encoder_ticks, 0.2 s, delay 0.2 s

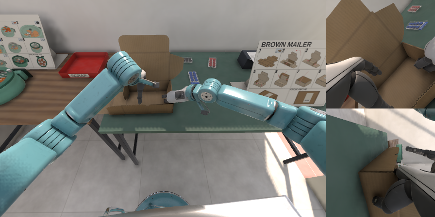R joints 63 39 -71 97 61 -32 -51, 584 -88 37, 64 6 -76, -4 100 5, 11, tips 16 39 122, 22 66 125, 4 64 125. L joints 61 13 -51 99 18 -95 45, 573 52 115, 4 5 -100, -99 12 -3, 96, tips 15 14 122, 21 -98 126, 4 -108 124. Torso joints 249. Base. Camera 166 -7 512, 60 -6 -80, -9 -100 0
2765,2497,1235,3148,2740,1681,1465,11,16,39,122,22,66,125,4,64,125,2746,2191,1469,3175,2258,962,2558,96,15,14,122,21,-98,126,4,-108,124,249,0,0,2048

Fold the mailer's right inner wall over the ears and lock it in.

2764,2499,1236,3151,2740,1682,1465,0,20,60,112,21,51,119,5,52,120,2780,2181,1450,3113,2353,1083,2392,96,15,14,122,21,-91,125,5,-108,124,248,0,0,2048
